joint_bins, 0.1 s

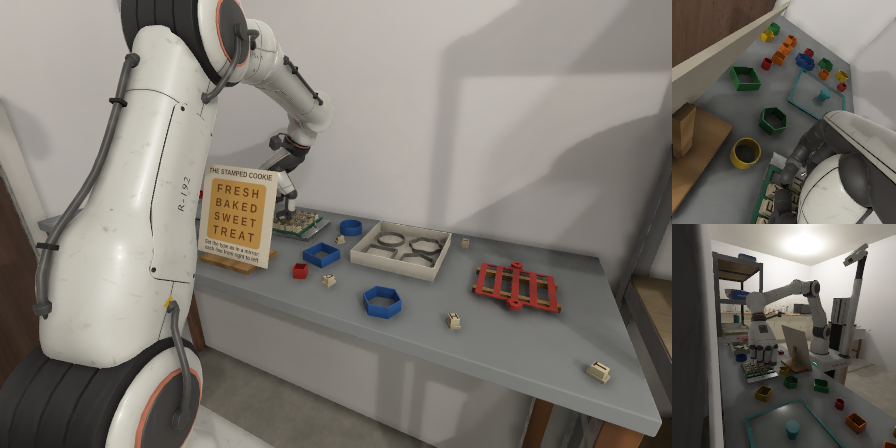R joints -15 28 83 12 76 -105, 615 260 854, -5 -11 -99, 7 99 -11, 1, tips 24 50 154, 26 81 157, 9 64 89, -14 61 79, -31 60 72. Torso joints 355. Base. Camera -25 -268 1189, 81 44 -39, 47 -88 -2

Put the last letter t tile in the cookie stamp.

132 117 139 131 119 143 16 128 128 128 128 129 128 128 128 130 128 126 134 129 126 132 128 128 128 128
